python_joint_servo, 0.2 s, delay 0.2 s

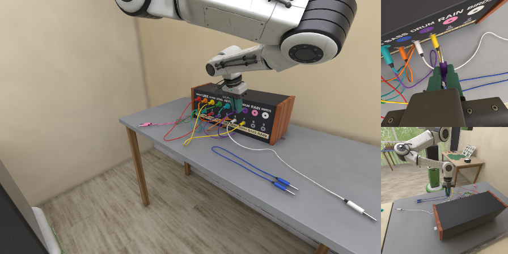R joints 77 77 -127 140 36 -77 88, 696 -83 1011, 29 -7 -95, -23 -97 0, 12. Torso joints 599. Base. Camera 18 -404 1289, 67 59 -45, 65 -76 -3
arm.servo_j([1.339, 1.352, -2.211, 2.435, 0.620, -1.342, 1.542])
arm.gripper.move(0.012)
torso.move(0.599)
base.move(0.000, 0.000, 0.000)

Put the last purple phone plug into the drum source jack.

arm.servo_j([1.295, 1.349, -2.239, 2.326, 0.610, -1.198, 1.377])
arm.gripper.move(0.000)
